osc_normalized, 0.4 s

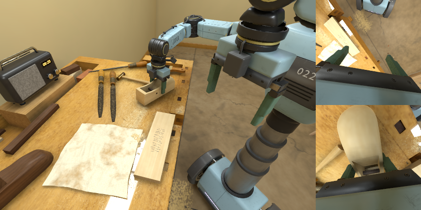R 331 -453 43, 1 0 -100, -22 98 0, 66. L 414 -17 299, 0 0 -100, 0 100 0, 110. Camera 692 128 517, -40 -64 -65, -85 52 2

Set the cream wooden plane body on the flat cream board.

[0.189, 0.304, 0.280, 0.003, -0.002, 0.200, -0.02, 0.000, 0.000, 0.000, 0.000, 0.000, 0.000, -1.00]
